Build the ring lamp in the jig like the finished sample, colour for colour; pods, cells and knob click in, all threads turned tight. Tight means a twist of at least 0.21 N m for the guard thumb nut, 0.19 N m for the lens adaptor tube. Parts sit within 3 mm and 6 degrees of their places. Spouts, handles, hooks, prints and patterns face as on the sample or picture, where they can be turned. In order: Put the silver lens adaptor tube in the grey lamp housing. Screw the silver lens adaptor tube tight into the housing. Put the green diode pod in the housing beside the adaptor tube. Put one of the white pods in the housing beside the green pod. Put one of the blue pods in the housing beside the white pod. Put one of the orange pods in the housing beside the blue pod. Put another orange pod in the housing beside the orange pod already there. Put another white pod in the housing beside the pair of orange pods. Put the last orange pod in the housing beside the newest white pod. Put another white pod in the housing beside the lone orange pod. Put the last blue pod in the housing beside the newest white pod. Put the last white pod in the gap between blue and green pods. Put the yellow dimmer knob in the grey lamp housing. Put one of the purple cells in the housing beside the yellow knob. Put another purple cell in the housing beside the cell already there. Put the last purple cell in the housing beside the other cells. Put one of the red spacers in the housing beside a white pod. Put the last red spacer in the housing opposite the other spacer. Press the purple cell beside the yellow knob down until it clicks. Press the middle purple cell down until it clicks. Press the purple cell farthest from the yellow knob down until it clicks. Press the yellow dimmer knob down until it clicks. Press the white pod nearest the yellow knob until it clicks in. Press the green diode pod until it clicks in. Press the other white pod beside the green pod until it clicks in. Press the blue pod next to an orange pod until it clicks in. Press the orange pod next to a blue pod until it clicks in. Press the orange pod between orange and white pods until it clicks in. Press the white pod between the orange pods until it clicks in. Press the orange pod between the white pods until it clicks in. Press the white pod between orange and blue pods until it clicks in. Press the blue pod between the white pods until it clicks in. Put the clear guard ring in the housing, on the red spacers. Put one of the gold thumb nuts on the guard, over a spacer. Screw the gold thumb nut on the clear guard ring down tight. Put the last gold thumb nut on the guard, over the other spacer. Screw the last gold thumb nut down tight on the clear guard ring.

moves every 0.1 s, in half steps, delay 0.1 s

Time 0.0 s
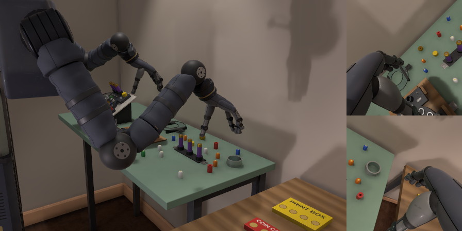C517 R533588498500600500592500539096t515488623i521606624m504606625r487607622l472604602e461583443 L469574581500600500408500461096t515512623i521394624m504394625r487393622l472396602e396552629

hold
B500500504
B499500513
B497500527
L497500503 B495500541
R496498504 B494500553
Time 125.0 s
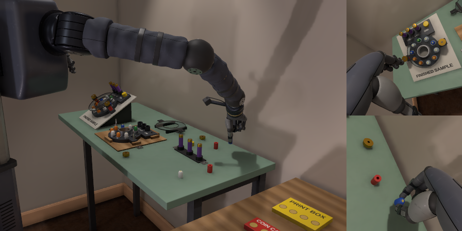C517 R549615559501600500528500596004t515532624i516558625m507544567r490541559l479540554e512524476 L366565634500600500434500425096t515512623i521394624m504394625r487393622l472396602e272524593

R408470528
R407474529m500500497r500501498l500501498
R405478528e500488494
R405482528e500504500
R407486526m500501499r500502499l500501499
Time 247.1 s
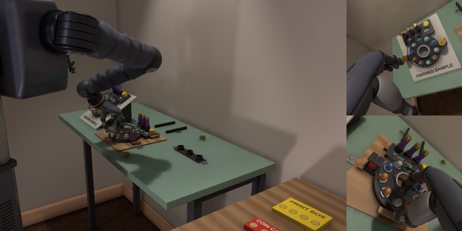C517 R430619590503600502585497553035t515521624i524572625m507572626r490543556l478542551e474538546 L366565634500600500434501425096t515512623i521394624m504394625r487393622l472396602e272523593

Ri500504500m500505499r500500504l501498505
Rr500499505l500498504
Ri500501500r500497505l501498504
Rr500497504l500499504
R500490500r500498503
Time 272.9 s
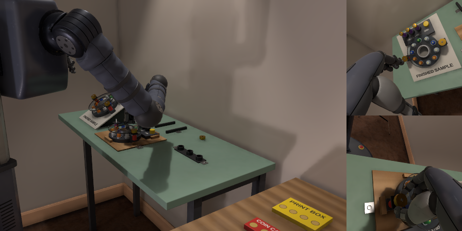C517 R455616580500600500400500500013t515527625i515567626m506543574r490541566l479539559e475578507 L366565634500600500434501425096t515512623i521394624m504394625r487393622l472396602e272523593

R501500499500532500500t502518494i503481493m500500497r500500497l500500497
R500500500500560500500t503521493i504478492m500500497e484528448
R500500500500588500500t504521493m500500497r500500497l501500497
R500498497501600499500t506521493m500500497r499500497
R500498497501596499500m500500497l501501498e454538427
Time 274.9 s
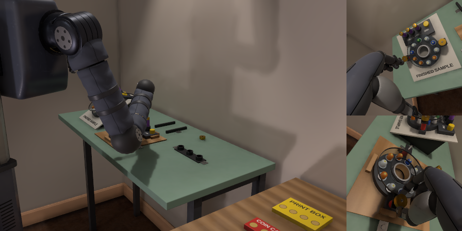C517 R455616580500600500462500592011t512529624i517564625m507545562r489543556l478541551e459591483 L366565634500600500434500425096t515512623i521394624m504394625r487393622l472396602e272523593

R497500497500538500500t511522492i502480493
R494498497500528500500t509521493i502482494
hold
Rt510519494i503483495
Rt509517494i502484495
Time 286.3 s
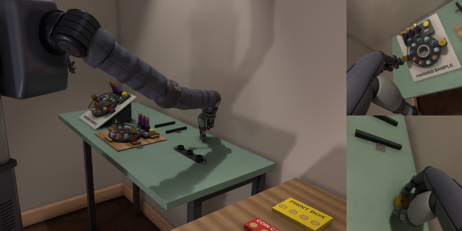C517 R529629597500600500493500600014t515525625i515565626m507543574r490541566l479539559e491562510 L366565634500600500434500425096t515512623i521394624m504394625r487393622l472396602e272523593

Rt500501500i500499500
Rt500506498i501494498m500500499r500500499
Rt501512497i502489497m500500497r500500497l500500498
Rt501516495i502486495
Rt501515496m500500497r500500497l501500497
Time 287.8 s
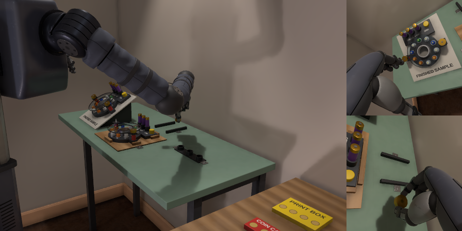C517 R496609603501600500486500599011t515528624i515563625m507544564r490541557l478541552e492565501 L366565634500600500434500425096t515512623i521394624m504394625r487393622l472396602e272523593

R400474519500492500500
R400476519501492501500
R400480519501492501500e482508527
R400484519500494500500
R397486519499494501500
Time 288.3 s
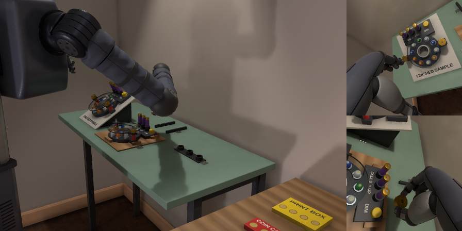C517 R470603608501600500479500598011t515528624i515563625m507545563r490542556l478541551e487568507 L366565634500600500434500425096t515512623i521394624m504394625r487393622l472396602e272524593

R397490519499492501500
R397494519500492500500
R398500518500492500500
R398508518500494500500
R401520518501494501500
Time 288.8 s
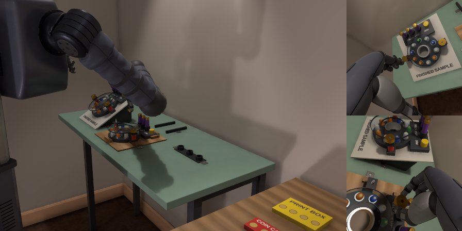C517 R442602614500600500473500596011t515528624i515563625m507545563r490542556l478541551e476571518 L366565634500600500434500425096t515512623i521394624m504394625r487393622l472396602e272524593

R418532515501492501500
R448540507500492500500
R477532503
R494516500
hold
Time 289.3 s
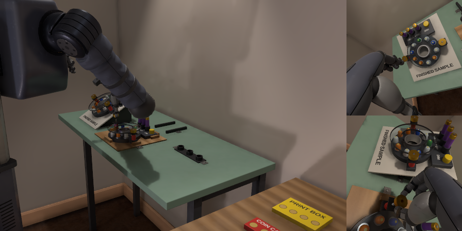C517 R429610616500600500469500595011t515528624i515563625m507545563r490542556l478541551e469574521 L366565634500600500434501425096t515512623i521394624m504394625r487393622l472396602e272523593

hold
hold
R499502501
R499506501
R500508500
R500508500
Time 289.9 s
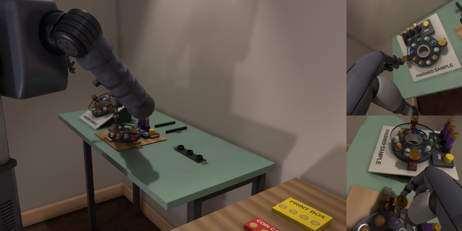C517 R429611617500600500469500595011t515528624i515563625m507545563r490542556l478541551e468575521 L366565634500600500434500425096t515512623i521394624m504394625r487393622l472396602e272523593

R500508500
R500508500
R500514500
R500518500
R500512500
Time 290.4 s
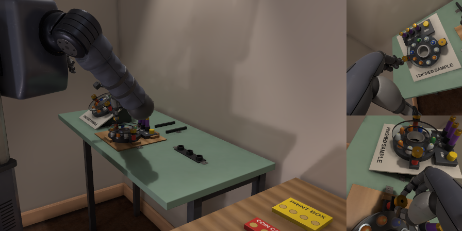C517 R429615617500600500469500595011t515527624i515563625m507545562r490542556l478541551e468575521 L366565634500600500434501425096t515512623i521394624m504394625r487393622l472396602e272523593

R500504500
hold
hold
R501500499500514500500
R501500496500534500500t502514497i502487496r500501499
R501502496500562500500
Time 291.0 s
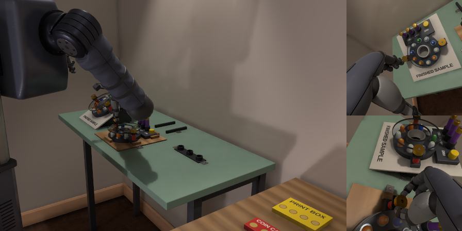C517 R429615616500600500475500597011t514527624i515563625m507545562r490542556l478541551e466577519 L366565634500600500434500425096t515512623i521394624m504394625r487393622l472396602e272523592

R500502497500584500500
R500502497499594499500t502512497i502488496
R500502497499598499500t502510498i502489497e422514522
R499502499499598499500t502509498e451488544
R499502499499598499500e476464564
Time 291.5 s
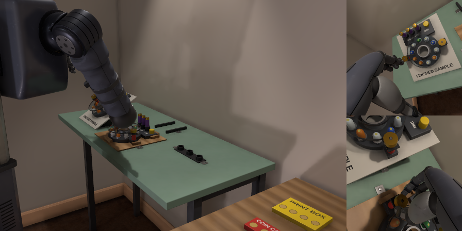C517 R429615616499600500552500586011t515528624i515564625m507545562r490543556l478541551e449581524 L366565634500600500434500425096t515512623i521394624m504394625r487393622l472396602e272524593

R499502499499598499500e481448577
R499502499499598499500e475438579
R499502499499598499500i501489497e465432578
R499500499499590499500e459432570
R499500499499558499500
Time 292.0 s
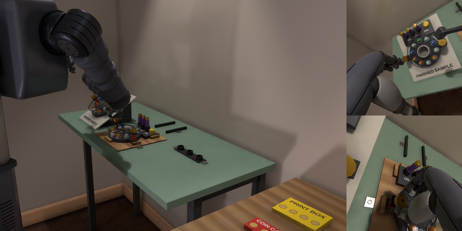C517 R430615616500600501599500514011t515528624i515564625m507545562r490543556l478541551e442566543 L366565634500600500434501425096t515512623i521394624m504394625r487393622l472396602e272523593

hold
hold
hold
R500500500499484501500t501506499i501492498e525494500
R499500501500464500500t500502499i500497499e554490497
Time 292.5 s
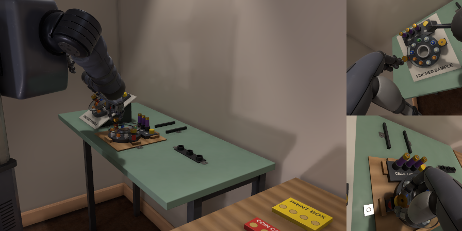C517 R430615616501600500600499498011t515528624i515564625m507545562r490543556l478541551e442564545 L366565634500600500434501425096t515512623i521394624m504394625r487393622l472396602e272523593

R501498501501434501500t500499500i500501500e590480494
R501500501499408501500t499498500i500502500e609478481
R501500499499394501500t499497500i500503500
R500500497499392501500t499496500i500504500e603480461
R501498499500392500500t499495500i500505500m500499505r500498504l500499501
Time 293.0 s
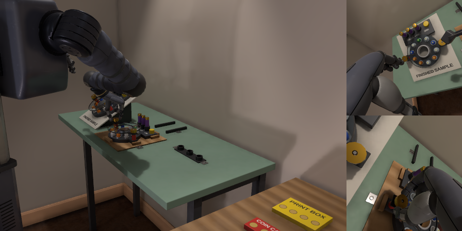C517 R429615616500600500575500566016t515525624i515568626m507545562r490543556l478541551e468559539 L366565634500600500434500425096t515512623i521394624m504394625r487393622l472396602e272524592

R501500499500392500500t500497500m500499506r500499504l501498505e586462464
R501500501501392501500m499501507r500498507l500499504
R503498503500394503500m499500506l500499503
R501496501500406503500m500500505r500500503l500500502e542448494
R503496503501420501500m500499504r500500502
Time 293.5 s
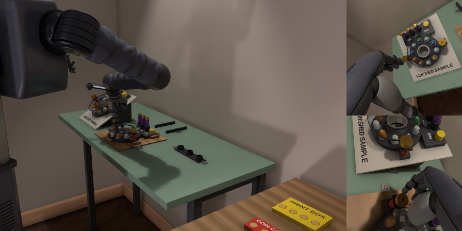C517 R429616615501600499487501599022t515522624i515572626m506544571r490540563l478540556e485547533 L366565634500600500434501425096t515512623i521394624m504394625r487393622l472396602e272523592

R503498503501430501500m500500502r500500502l501500502
R501498504501436501500
R501496504501438501500r500500502l500500502
R501498501500440500500l500500502
R501498501500436500500
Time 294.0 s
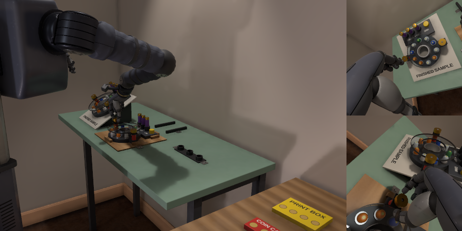C517 R430615616501600500432501573022t515521624i515573626m506543574r490541566l478539558e485541536 L366565634500600500434501425096t515512623i521394624m504394625r487393622l472396602e272523592

R497498500500428500500
R497500500499422501500
R497500500499416501500
R500500500500410500500
R500500500501420501500
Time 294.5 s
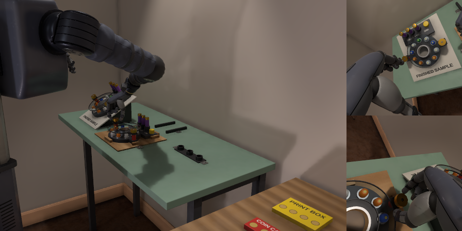C517 R430615616500600500401500512022t515521624i515573626m506543574r490541566l478539560e470545546 L366565634500600500434500425096t515512623i521394624m504394625r487393622l472396602e272523593

R499498499500456500500
R501498499500486497500
R504500499
hold
hold
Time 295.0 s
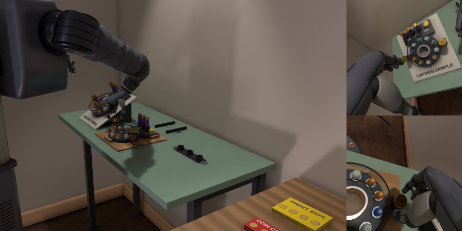C517 R429615616500600500401500484022t515521624i515573626m506543574r490541566l478539560e462544550 L366565634500600500434501425096t515512623i521394624m504394625r487393622l472396602e272523592

R500500500500502500500t500503500i500496500
R500500497500504500500t500505500i500494500
R500500497500508500500t500505500i500494500
R500500497500510500500t500505500i500494500
R501500499501518501500t500504500
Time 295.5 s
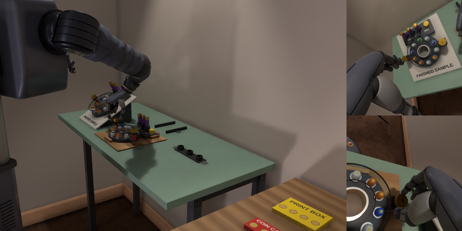C517 R429615616501600500401501488014t515526624i515567626m506543574r490541566l478539560e465545548 L366565634500600500434501425096t515512623i521394624m504394625r487393622l472396602e272523592

R500500500501532501500t500503499i500495498
R501500501500560500500t501510497i502487496m500500498r500500498l501500498e566502459
R503500500500584500500t502517495i503481494m500500497r500500497
R504500499500586500500t503521493i504479493m500500497l501500497
R500500497501574501500t503521493m500500497r500500497
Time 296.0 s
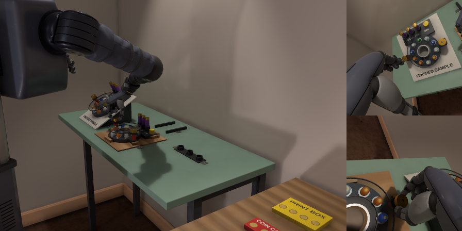C517 R430615616501600500407501537010t514529624i516564625m506544572r490541564l479539558e480545538 L366565634500600500434500425096t515512623i521394624m504394625r487393622l472396602e272523592

R499500499500568500500t504520493i503478492m500500497r500500497l500500498e537468483
R499500499500564500500m500500497l500500498e525476489
R499500499500562500500t506520494m500500497r500500497l500500498e515510479
R500500497500564500500
R501500499500568500500t505518494i502481493m500500497r500500497l500501498
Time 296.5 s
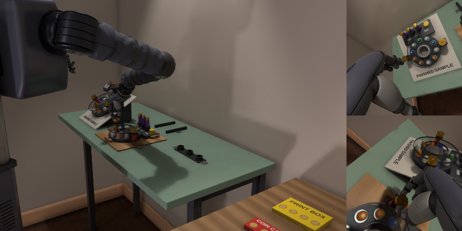C517 R429615616500600500445501583010t514529624i516564625m506544567r491540560l479540554e486544533 L366565634500600500434500425096t515512623i521394624m504394625r487393622l472396602e272523592

R500500500501576499500t504516495i502483494m500500497l500501498
R500500500501586499500t503515496i502484495r499501498l500501498
R500500500500596500500t502515496m500501498l500501498
R500500500500604500500r500501499
R500500500500608497500r500501499l500501499e421542532
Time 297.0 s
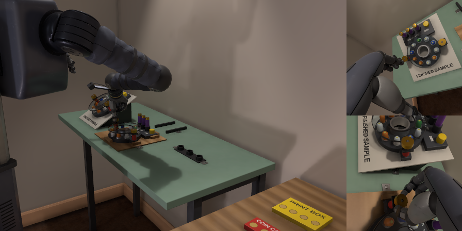C517 R430615616499600500518500598011t516529624i516564625m506544563r490541557l478541552e478557532 L366565634500600500434500425096t515512623i521394624m504394625r487393622l472396602e272523593

R500500500500610497500
R499500501499610499500e403522545
R499500499497608500500t502515496i502486496r500501499e408494556
R499500499499608499500e414460567
R499500499497606497500t503514496e417444567
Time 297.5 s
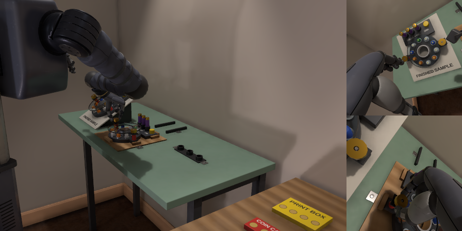C517 R430615616499600501592501539011t515529624i516564625m506545563r490542556l478542551e456558545 L366565634500600500434500425096t515512623i521394624m504394625r487393622l472396602e272523593

R499498499497574497500t503513497i502486496e440458544
R499498499499532499500t503512497i502487496
hold
Rt502511497i501488496
Rt502510497i501490497
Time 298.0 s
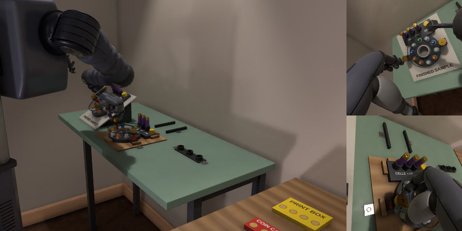C517 R430615616500600501600500496011t516528624i516564625m506545563r490543556l478542551e448553551 L366565634500600500434500425096t515512623i521394624m504394625r487393622l472396602e272524593

R500500500497488500500t500504499i500496499
R500500500497470500500t499500500i501500500
R501498501500440500500t499498500i500502500
R501500501501412501500t499497500i500502500e586484478
R501500499500396500500t499496500i500503500
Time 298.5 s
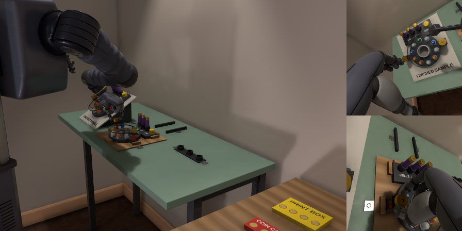C517 R429615616500600500596500528014t516527624i515567626m506545563r490543556l478542551e459552548 L366565634500600500434501425096t515512623i521394624m504394625r487393622l472396602e272524592

R500500497500392500500t499494500i500505500m500499504r500500503l500499503
R501500499499392501500i500504500m500498507r500499504e592464464
R500500500499392501500t500498500m500498508r500498507l501498506
R500500500500392500500m500500506l500499503e570454468
R501500499501394501500m500501504r500500503l500500503
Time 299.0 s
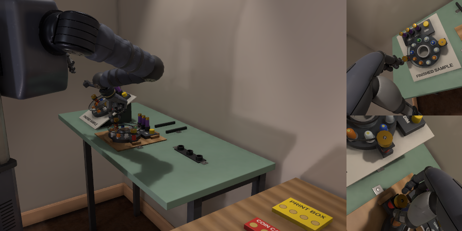C517 R429615616501600499528500596021t515521624i515572626m506543570r490541562l478540555e481542539 L366565634500600500434501425096t515512623i521394624m504394625r487393622l472396602e272523592

R503498500500410503500m500500502r500500502l500500502
R501498501500428503500m500500502r500500502e514438511
R500498503499440501500
R500498503499444501500r500500502l500500501
R501498501501452501500
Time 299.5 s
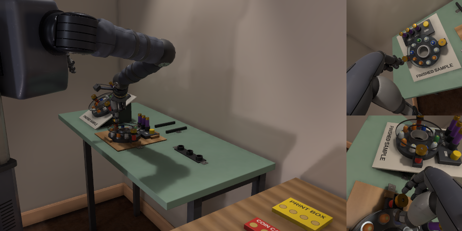C517 R429616615501600499457501590021t515522624i515572626m507543574r490541565l478540558e485527541 L366565634500600500434501425096t515512623i521394624m504394625r487393622l472396602e272523592

R503498503503458500500
R501500501500460500500l501499501
R500500500499458501500e503558483
R500500497500458500500r500499500e500570480
R501500499500446500500e484576485
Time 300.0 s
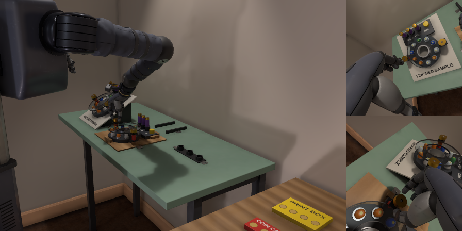C517 R429615616500600500426500567021t515522624i515572626m507543574r490541566l479539560e484535539 L366565634500600500434501425096t515512623i521394624m504394625r487393622l472396602e272523592

R500500500500430500500e460574500
R499502499500418500500
R499500499500410500500
R499498501500408500500
R497498500500436500500
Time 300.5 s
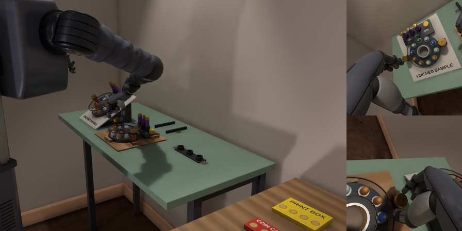C517 R430615616500600500400500504021t515522624i515572626m507543574r490540566l479539560e467545547 L366565634500600500434500425096t515512623i521394624m504394625r487393622l472396602e272523593

R499498499
R504500499500494497500
hold
hold
R500500500500504500500t500502500i500497500
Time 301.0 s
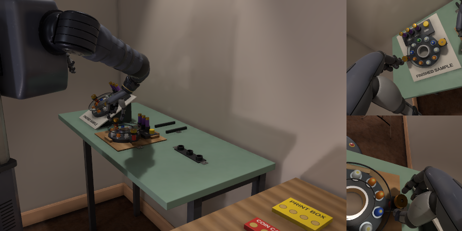C517 R430615616500600500401500483021t515522624i515572626m507543574r490540566l479539560e462544550 L366565634500600500434501425096t515512623i521394624m504394625r487393622l472396602e272523593

R501498499500506500500t500505500i500494500
R503498497500506500500
R501500499500508500500t500504500i500494500
R500500500500518500500t500503500
R500500500500532500500t500503500i500499499
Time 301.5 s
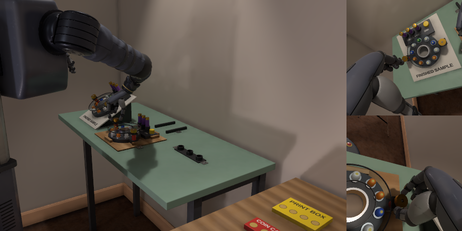C517 R430615616500600500401500490013t515527624i515566626m507543574r490540566l479539560e466545548 L366565634500600500434501425096t515512623i521394624m504394625r487393622l472396602e272523592

R503502500501560499500t500503499i500494498e570502457
R501502499501586499500t501511497i502486496m500500498r500501498l500501498
R503500497501586501500t502519494i503478493m500500497r500500497
R501500499501574501500t503521494i504476492m500500497l501500497
R501500499500568500500m500500497r500500497l501500498e537468483
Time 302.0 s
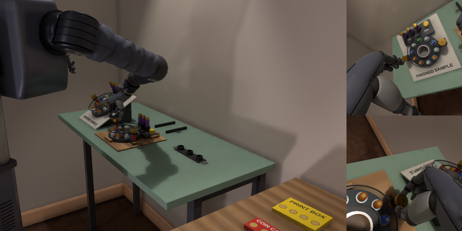C517 R430615616500600500413500549010t514529624i515565625m507543572r490540564l479540558e483544537 L366565634500600500434500425096t515512623i521394624m504394625r487393622l472396602e272524592

R501500499500564500500m500500497r500500497l501500498e525472491
R501500499500562500500i503478492m500500497r500500497l500500498
R501500499500560500500t503517494i503481493m500500497r500500497l500500498
R501500499500560500500t502514496i502484495m500500497r500500497l500500498
R500500497501570499500t502512497i502485496m500500497l500501498
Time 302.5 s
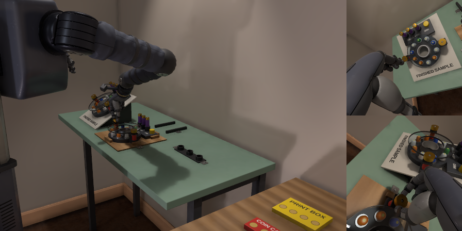C517 R430615616500600499454501589010t515529624i515564625m507543567r491540560l479540554e487541534 L366565634500600500434500425096t515512623i521394624m504394625r487393622l472396602e272523592

R501500499501582499500m500500497r499501498l500501498
R500500500501592499500i502485496l500501498
R500500500500600500500t502510497i502487496m500501498r500501498
R500500500500606500500t502509498i502489497r500501499l500501499e431546527
R500500500499608499500t502507498i502490497m500501499
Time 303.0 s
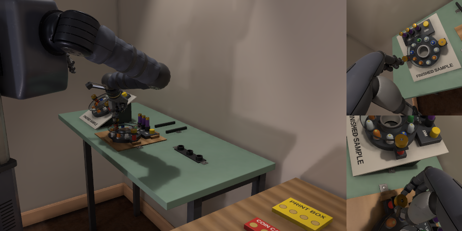C517 R430615616499600500532500595011t515528624i515564626m507544564r490541557l479541552e476555535 L366565634500600500434500425096t515512623i521394624m504394625r487393622l472396602e272523593

R500500500499610499500r500502499
R499500499499610499500t502510497e401516546
R497500497497608497500t502514496i501488496e406484556
R499500499497608497500t502519494i502483494e406466559
R499500499499584499500t503521494i503480493e425468544
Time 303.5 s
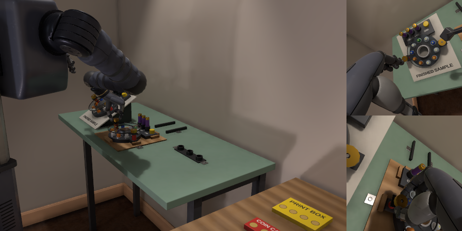C517 R430615616499600501597500525012t515528624i515564625m507545563r490543556l478542551e453556548 L366565634500600500434501425096t515512623i521394624m504394625r487393622l472396602e272523593

R497498497499542499500t504522493i504479492
hold
R500500497497502500500t503520494
Ri502480493
hold
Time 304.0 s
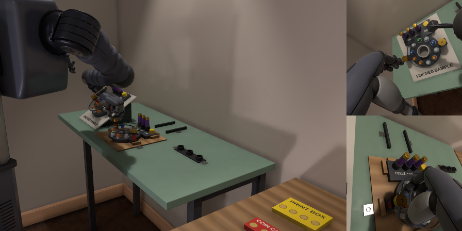C517 R430615616500600500600500497011t516528624i517563625m507545563r490543556l478542551e448553551 L366565634500600500434500425096t515512623i521394624m504394625r487393622l472396602e272523593

R499500499500492500500t501510497i501490497
R499498501500478500500t500499500i502500500
R499498501500450500500t500498500i502501500
R500500503500420500500t499497500i501502500e576490480
R501500501500400500500t499496500i500502500
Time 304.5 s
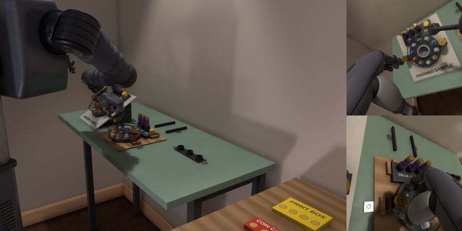C517 R429615616501600500597499523014t516527624i517566626m507545563r490543556l478542551e457553548 L366565634500600500434501425096t515512623i521394624m504394625r487393622l472396602e272523592

R500500500499392501500t500495500i500505500m500499503r500499502l500499501e599472468
R500500497499392501500i499505500m500499506r500497503l500498504
R501500499499392501500r500498506l500499503e586462464
R501500499501392501500t500499501m499500506l501499505
R500498500501392501500i499500500m499500506r500500503e562450474
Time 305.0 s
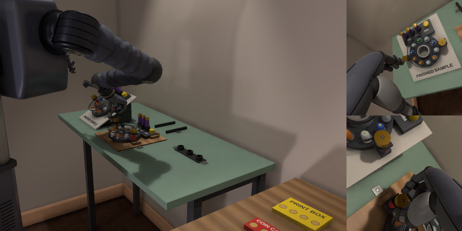C517 R429616616501600499534500594021t516522624i516572626m507544568r490540561l478540554e480544539 L366565634500600500434501425096t515512623i521394624m504394625r487393622l472396602e272523592

R500498500499404501500t499500500r500500502l501499504
R503498503500424503500r500500502l500500502e521442504
R501500501500438503500r500500502l500500502
R501498501499444501500r500500502e496440521
R501498501500450500500r500500502
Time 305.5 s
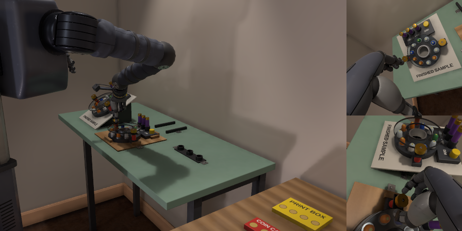C517 R429616615501600499460501592021t515521624i515572626m506543574r490540564l479539559e485529540 L366565634500600500434501425096t515512623i521394624m504394625r487393622l472396602e272523592

R503496506501456501500
R503500503500458500500
R500498500500458500500e504554482
R500500497500458500500
R501500499500448500500e486570486
